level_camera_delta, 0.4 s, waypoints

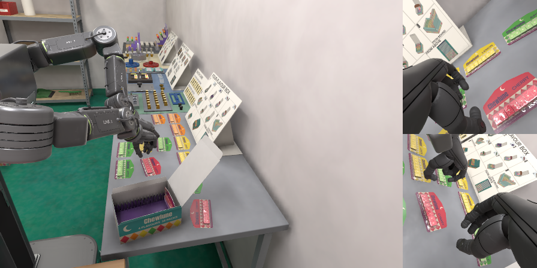R -168 495 735, 1 100 7, 50 -6 86, 15, tips 13 25 104, 20 53 105, 5 53 105, -9 34 55, -18 33 50. L -187 551 884, 0 100 0, -93 0 -37, 18, tips 14 -18 90, 14 -61 91, 5 -36 62, -8 -33 55, -18 -32 50. Base. Camera 643, 3 49 87, 100 -6 0

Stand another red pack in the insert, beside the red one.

R500500500500500500501t500500500i500500500m500500500l500500500 L497584489499498500501t500500500i500500500m500500500r500500500l500500500 B500500500
